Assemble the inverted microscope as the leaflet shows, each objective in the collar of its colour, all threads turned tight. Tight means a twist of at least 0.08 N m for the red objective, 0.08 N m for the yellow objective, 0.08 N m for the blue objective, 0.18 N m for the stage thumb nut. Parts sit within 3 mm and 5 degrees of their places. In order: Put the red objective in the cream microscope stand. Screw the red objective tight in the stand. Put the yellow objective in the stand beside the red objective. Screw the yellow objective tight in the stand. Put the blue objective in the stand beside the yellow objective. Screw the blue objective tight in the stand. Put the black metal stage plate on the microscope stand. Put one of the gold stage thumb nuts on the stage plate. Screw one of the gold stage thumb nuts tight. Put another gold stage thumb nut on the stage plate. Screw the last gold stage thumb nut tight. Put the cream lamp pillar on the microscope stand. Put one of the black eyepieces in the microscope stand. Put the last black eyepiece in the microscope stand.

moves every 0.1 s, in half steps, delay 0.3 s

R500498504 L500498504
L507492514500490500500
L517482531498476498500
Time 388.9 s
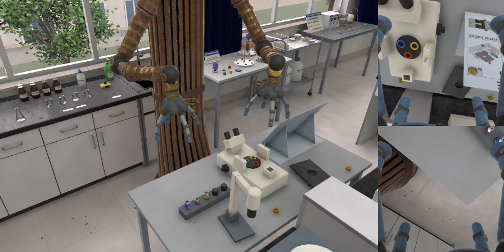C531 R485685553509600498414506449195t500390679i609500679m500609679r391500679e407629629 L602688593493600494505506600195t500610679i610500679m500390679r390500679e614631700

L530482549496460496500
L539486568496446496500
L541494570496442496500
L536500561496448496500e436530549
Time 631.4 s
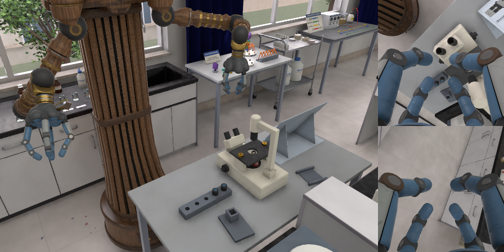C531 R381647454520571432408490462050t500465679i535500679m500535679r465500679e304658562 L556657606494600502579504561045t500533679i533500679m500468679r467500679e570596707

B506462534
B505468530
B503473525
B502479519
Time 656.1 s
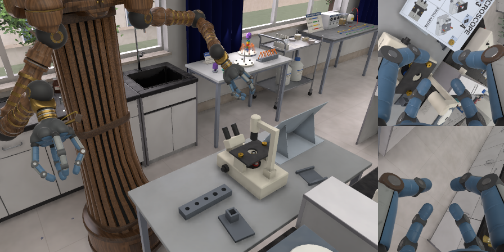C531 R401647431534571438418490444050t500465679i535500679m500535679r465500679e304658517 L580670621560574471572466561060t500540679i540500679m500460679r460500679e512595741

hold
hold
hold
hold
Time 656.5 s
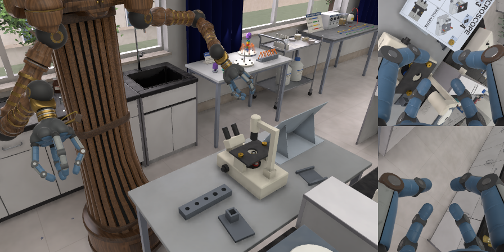C531 R401647431534571438418490444050t500465679i535500679m500535679r465500679e304658517 L580670622560574471572466561060t500540679i540500679m500460679r460500679e512595741

done
